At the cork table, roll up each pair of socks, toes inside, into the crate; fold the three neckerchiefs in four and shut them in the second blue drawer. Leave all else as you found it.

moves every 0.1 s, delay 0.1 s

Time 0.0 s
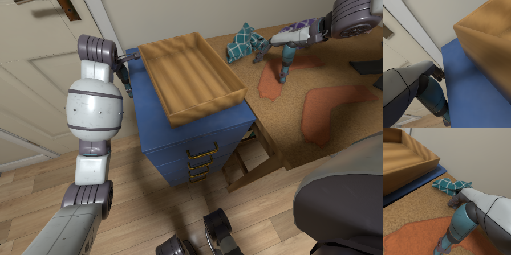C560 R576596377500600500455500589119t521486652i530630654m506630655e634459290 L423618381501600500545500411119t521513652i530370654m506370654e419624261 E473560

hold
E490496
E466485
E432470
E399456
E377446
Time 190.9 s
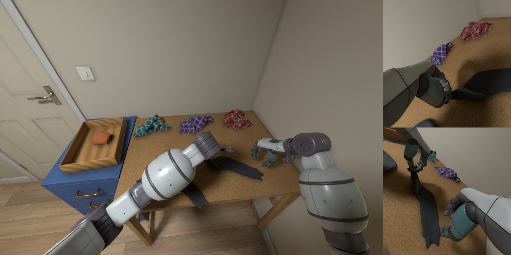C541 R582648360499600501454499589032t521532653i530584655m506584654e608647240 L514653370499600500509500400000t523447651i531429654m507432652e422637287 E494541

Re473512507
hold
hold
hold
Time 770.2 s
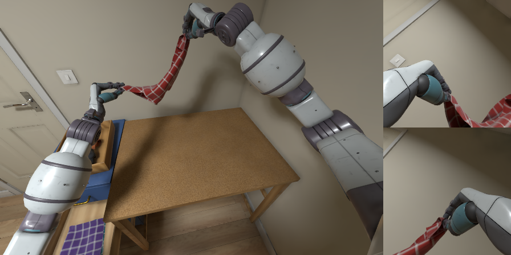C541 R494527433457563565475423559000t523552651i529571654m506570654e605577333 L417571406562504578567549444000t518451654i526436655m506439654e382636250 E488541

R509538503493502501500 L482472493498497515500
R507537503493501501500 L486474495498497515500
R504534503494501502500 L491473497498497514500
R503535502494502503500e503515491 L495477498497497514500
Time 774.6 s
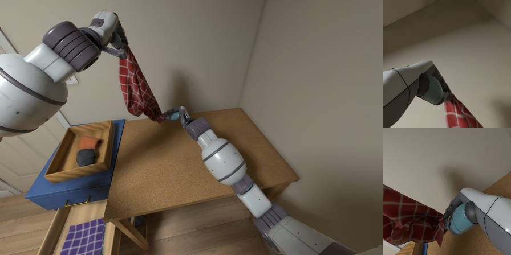C541 R462619412411536528530500595000t522551651i529571654m506570654e570646289 L433529411500558581500581442000t518451654i526438654m506439654e355572282 E488541

hold
hold
hold
hold
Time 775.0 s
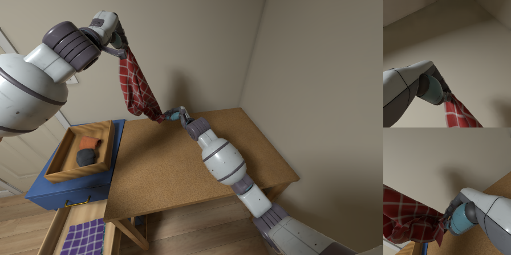C541 R462619412411536528530500595000t522551651i529571654m506570654e570646289 L433529411500558581500581442000t518451654i526438654m506439654e355572282 E488541

hold
Rt501513495i500488496m500495498
Rt500502500i501496499m500499500
Rt499491502i501503501m500504501
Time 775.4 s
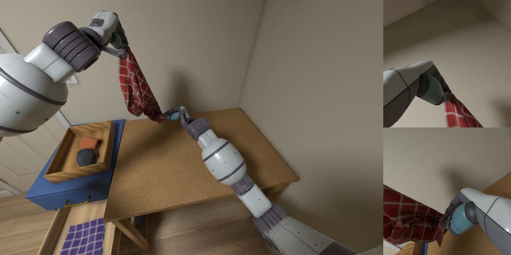C541 R462619412411536528530500595000t522551651i529571654m506570654e570646289 L433529411500558581500581442000t518451654i526438654m506439654e355572282 E488541

Rt499490502i500504501m500505501
Rt499489502i500505501m500505501
Rt500495501m500502500
Ri500501500
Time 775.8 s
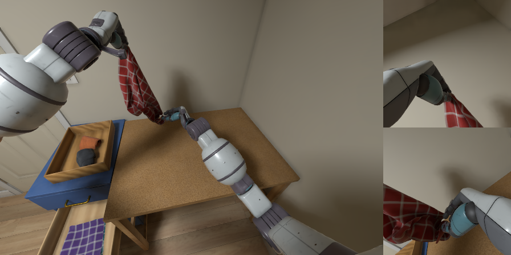C541 R462619412411536528530500595013t521541653i530575655m506575655e570646289 L433529411500558581500581442000t518451654i526438654m506439654e355572282 E488541

hold
Rt500497500i500503500m500503500
hold
hold
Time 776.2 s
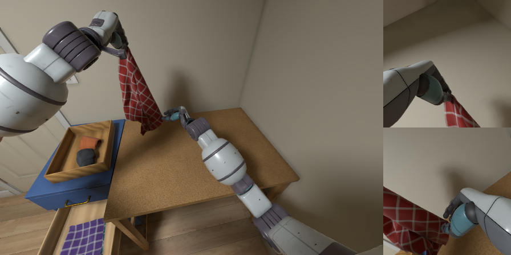C541 R462619412411536528530500595016t521539653i530576655m506576654e570646289 L433529411500558581500581442000t518451654i526438654m506439654e355572282 E488541

Rt500499500
hold
Rm500501500
Rt500497500i500503500m500504500
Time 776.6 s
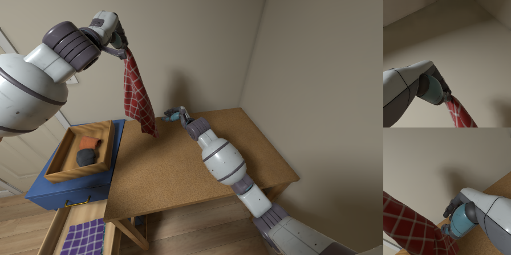C541 R462619412411536528530500595020t521538653i530578655m506578655e570646289 L433529411500558581500581442000t518451654i526438654m506439654e355572282 E488541

hold
hold
hold
hold
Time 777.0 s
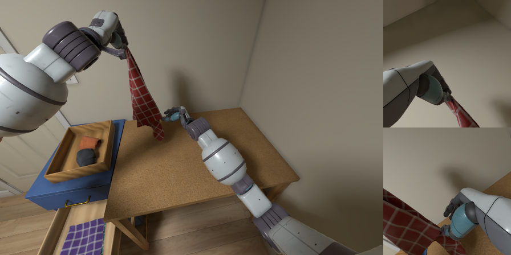C541 R462619412411536528530500595026t521535653i530581655m506582655e570646289 L433529411500558581500581442000t518451654i526438654m506439654e355572282 E488541

hold
R502500500500499503500t500498500i500502500m500501500
R506500499501498505500t501500500i500500499m500499500
R514499499502497507500t500497500i500503500m500502500
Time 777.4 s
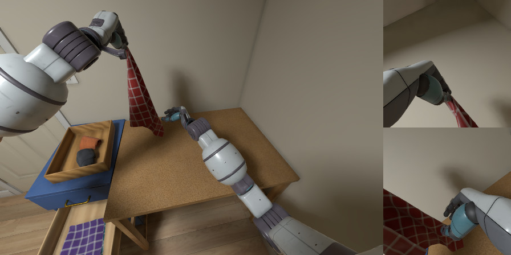C541 R462619412410533527529501596027t521534653i530582655m506582655e570646289 L433529411500558581500581442000t518451654i526438654m506439654e355572282 E488541

R521496499503497507500t500499500i500501500m500501500
R528494498502497508500t500497500i500504500m500504500 L501499500
R532494497502497508500t500499500i500501500m500501500
R536494497502497508500t500496500i500503500m500503500
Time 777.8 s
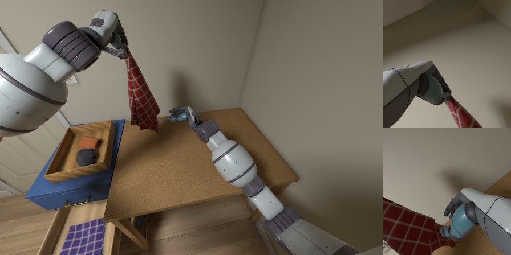C541 R471617411406523524525501597032t521532653i530584655m506584655e579646287 L433529411500558581500581442000t518451654i526438654m506439654e355572282 E488541

R536493497502497507500t500497500e548484498
R525495498501497505500m500502500e535486500
R511498499e516493501
Re502498500
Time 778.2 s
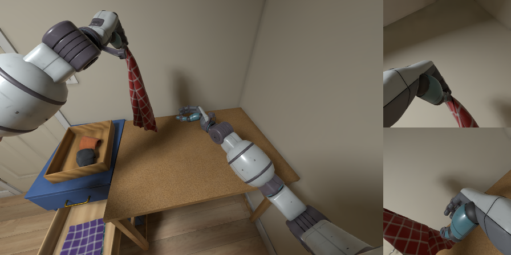C541 R483614410403515521521500598037t521529653i530586655m506586655e595641285 L433529411500558581500581442000t518451654i526438654m506439654e355572283 E488541

hold
hold
hold
hold
